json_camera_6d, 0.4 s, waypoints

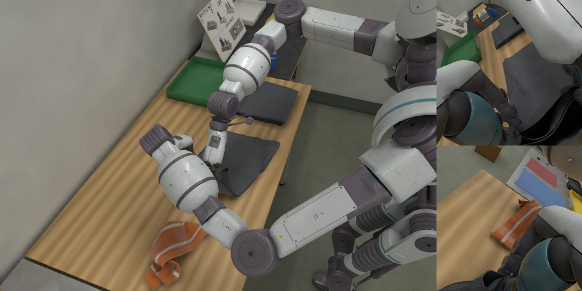R -7 102 1327, -1 71 70, -36 65 -67, 0, tips 21 43 153, 31 61 155, 8 62 154. L -124 68 1360, 1 70 72, -36 67 -65, 0, tips 24 -49 153, 33 -66 155, 7 -63 152. Base. Camera 1136, 0 -71 -70
{"right": {"position": [-0.007, 0.102, 1.327], "rotation": [0.932, 0.259, -0.252, -0.361, 0.652, -0.666], "gripper": 0.000, "thumb": [0.021, 0.043, 0.153], "index": [0.031, 0.061, 0.155], "middle": [0.008, 0.062, 0.154]}, "left": {"position": [-0.124, 0.068, 1.360], "rotation": [0.933, 0.254, -0.255, -0.360, 0.672, -0.647], "gripper": 0.000, "thumb": [0.024, -0.049, 0.153], "index": [0.033, -0.066, 0.155], "middle": [0.007, -0.063, 0.152]}, "base": [0.000, 0.000, 0.000]}

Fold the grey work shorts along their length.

{"right": {"position": [0.011, 0.041, 1.330], "rotation": [0.932, 0.257, -0.254, -0.362, 0.654, -0.665], "gripper": 0.000, "thumb": [0.026, 0.079, 0.138], "index": [0.028, 0.037, 0.143], "middle": [0.007, 0.051, 0.148]}, "left": {"position": [-0.108, 0.006, 1.363], "rotation": [0.933, 0.257, -0.253, -0.360, 0.660, -0.659], "gripper": 0.000, "thumb": [0.026, -0.085, 0.136], "index": [0.029, -0.043, 0.143], "middle": [0.007, -0.058, 0.148]}, "base": [0.000, 0.000, 0.000]}
